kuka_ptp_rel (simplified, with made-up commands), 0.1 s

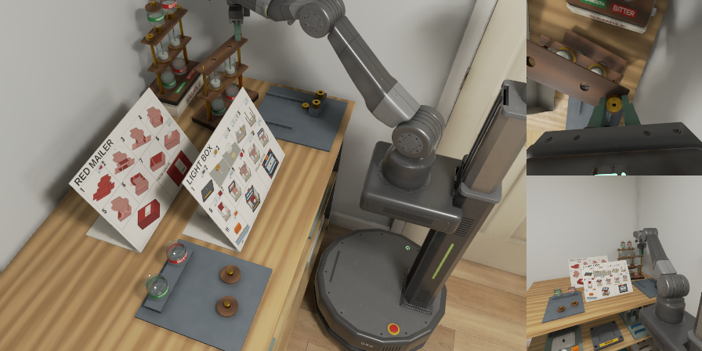R joints 17 61 22 0 97 144, 730 -266 276, 0 0 -100, 33 -94 0, 25. Torso joints 534. Base. Camera 162 1042 1165, 22 -61 -76, -94 -34 0

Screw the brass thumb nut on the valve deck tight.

PTP_REL {A1 0.00, A2 -0.06, A3 0.11, A4 0.02, A5 -0.12, A6 -1.67}
GRIP(40.3)
